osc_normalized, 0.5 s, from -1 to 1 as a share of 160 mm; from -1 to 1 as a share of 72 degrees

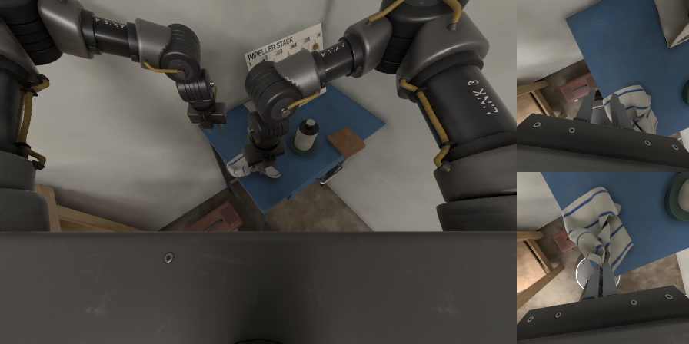R 402 -10 947, 8 6 -100, 40 -92 -2, 3. L 549 154 954, 19 -1 -98, -2 -100 1, 28. Base. Head 0 62. Camera 115 0 1439, 47 0 -88, 0 -100 0

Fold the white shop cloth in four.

[0.124, -0.015, 0.315, 0.028, 0.002, -0.202, 0.94, -0.107, 0.042, 0.080, -0.044, -0.110, -0.238, 0.50, 0.000, 0.000, 0.000, 0.000, 0.000]
